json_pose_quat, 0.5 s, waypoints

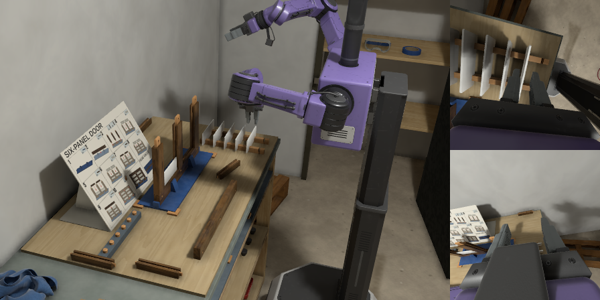R 514 -158 1330, 87 0 -49, -1 -100 0, 60. L 407 -147 983, -1 -27 -96, -100 -4 2, 22. Base. Camera -12 1736 1924, 24 -84 -49, -96 -29 3
{"right": {"position": [0.514, -0.158, 1.330], "rotation": [0.002, 0.864, -0.002, 0.503], "gripper": 0.060}, "left": {"position": [0.407, -0.147, 0.983], "rotation": [0.101, 0.714, -0.687, 0.091], "gripper": 0.022}, "base": [0.000, 0.000, 0.000]}

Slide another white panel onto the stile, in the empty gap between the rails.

{"left": {"position": [0.405, -0.156, 0.929], "rotation": [0.106, 0.699, -0.700, 0.102]}}
